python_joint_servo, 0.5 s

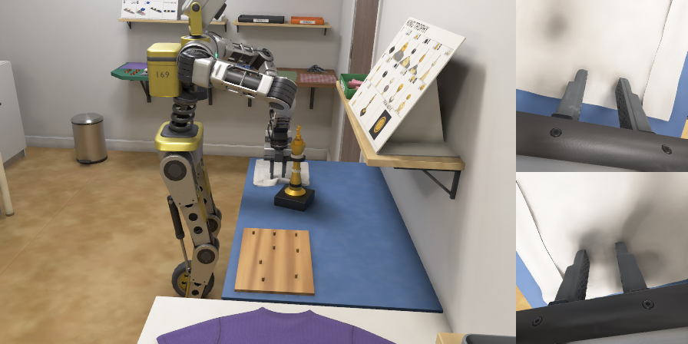R joints 82 23 -126 103 -110 54 3, 346 -92 13, 0 0 -100, 100 -6 0, 31. L joints 74 34 -119 102 -103 34 -24, 358 62 17, -2 -41 -91, -100 6 -1, 34. Torso joints 474. Base. Camera 204 -1715 751, 4 91 -41, 100 -3 2
right.servo_j([1.423, 0.399, -2.202, 1.802, -1.912, 0.947, 0.048])
right.gripper.move(0.031)
left.servo_j([1.298, 0.599, -2.075, 1.772, -1.791, 0.596, -0.417])
left.gripper.move(0.034)
torso.move(0.474)
base.move(0.000, 0.000, 0.000)

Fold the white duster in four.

right.servo_j([1.419, 0.397, -2.203, 1.797, -1.914, 0.945, 0.047])
right.gripper.move(0.028)
left.servo_j([1.294, 0.590, -2.074, 1.759, -1.774, 0.600, -0.428])
left.gripper.move(0.029)
